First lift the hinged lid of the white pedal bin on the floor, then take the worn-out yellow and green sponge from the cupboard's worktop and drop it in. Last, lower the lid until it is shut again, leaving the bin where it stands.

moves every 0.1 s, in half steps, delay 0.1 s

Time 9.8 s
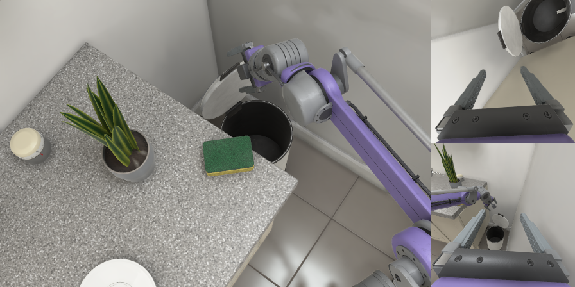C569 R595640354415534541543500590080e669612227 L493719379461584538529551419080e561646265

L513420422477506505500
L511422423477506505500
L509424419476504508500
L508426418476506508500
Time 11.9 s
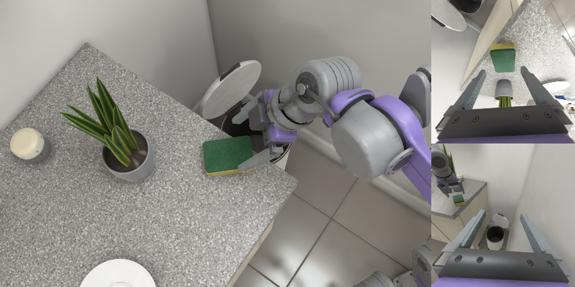C569 R595640354415534541543500590080e669612227 L494679318451587499510505401080e578616229

L475558501
L477556500
L479546501
L486534500
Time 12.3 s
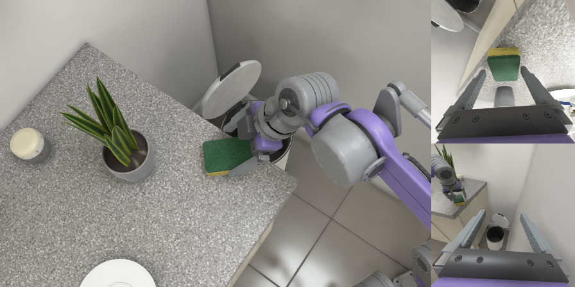C569 R595640354415534541543500590080e669612227 L489690318451587499510505401080e575617232

L490524499
L494514499
hold
hold
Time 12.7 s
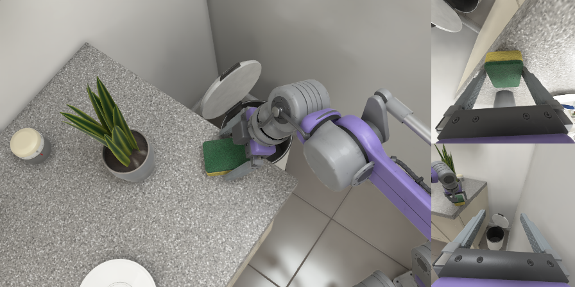C569 R595640354415534541543500590080e669612227 L487695318451587499510505401080e574618233

L500498500500500500472
hold
L500500500
hold
hold
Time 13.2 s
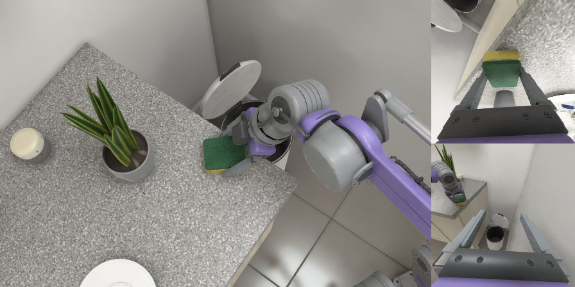C569 R595640354415534541543500590080e669612227 L487695318451587499510505401060e574618233

L500500500500500500497
hold
hold
L500498500
L501488502
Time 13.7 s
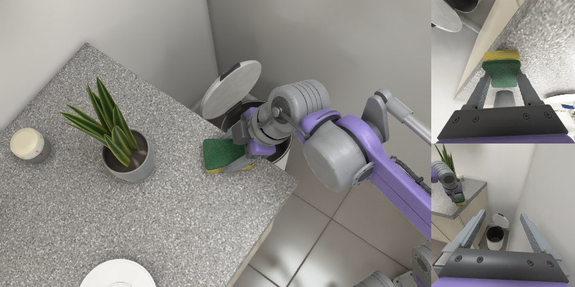C569 R595640354415534541543500590080e669612227 L487694318451587499510505401052e574618233

L503472501
L506456499
L509446499
L507450500
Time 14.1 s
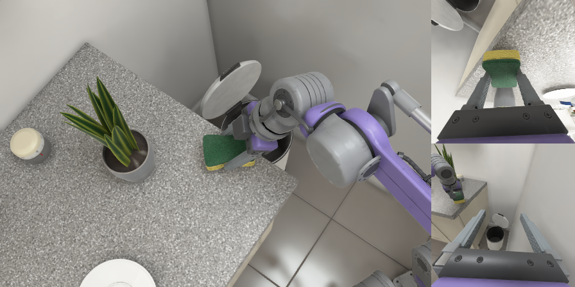C569 R595640354415534541543500590080e669612227 L488689318451587499510505401052e575618232

L504462500
L503480501
hold
hold
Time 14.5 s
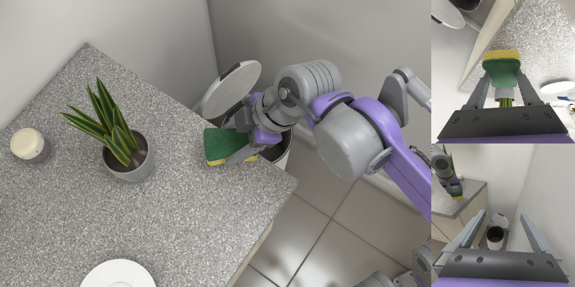C569 R595640354415534541543500590080e669612227 L489681318451587499510505401052e575617231

hold
L509500518502498499500
L519498538503498498500
L532498563505498497500
L541500581507496496500
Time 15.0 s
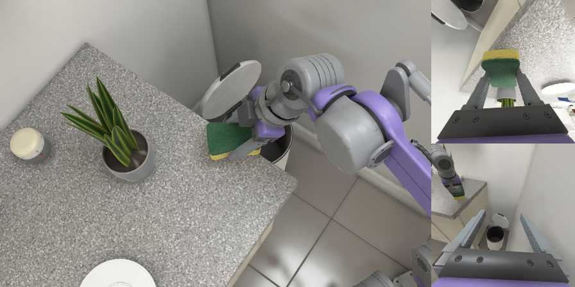C569 R595640354415534541543500590080e669612227 L491681322452587500511506401052e575618233

L546512594510496494500
L545528595512496493500
L538552587512496493500
L529572576513496494500
